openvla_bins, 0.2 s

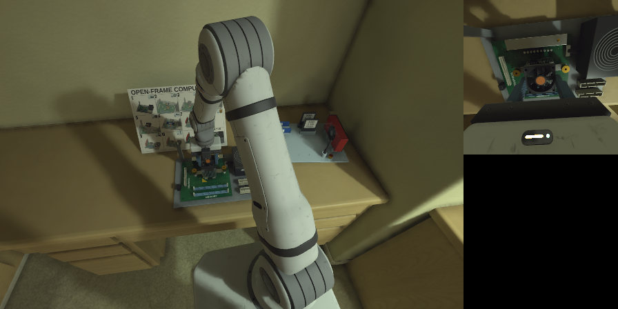R -97 30 844, 0 64 77, 99 -10 8, 58. Camera 778, 0 -64 -77

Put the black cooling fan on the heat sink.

128 129 129 128 128 128 111
